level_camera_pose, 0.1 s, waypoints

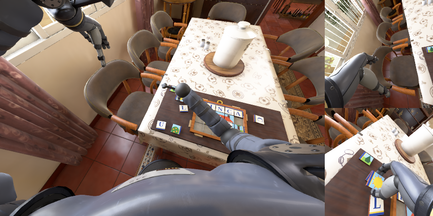R 123 587 462, 1 100 3, 36 -4 93, 51, tips 15 14 124, 24 79 125, 7 79 125, -10 41 57, -21 40 52. L -215 233 388, 0 100 0, 18 0 -98, 96, tips 15 12 123, 21 -106 124, 4 -106 125, -13 -107 122, -28 -104 102. Base. Camera 653, 0 84 54, 100 0 0
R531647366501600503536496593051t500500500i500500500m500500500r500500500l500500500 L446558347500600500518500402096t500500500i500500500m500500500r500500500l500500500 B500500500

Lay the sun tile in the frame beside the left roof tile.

R537646361500600500536500593036t501510499i500496500m500494499r501500500
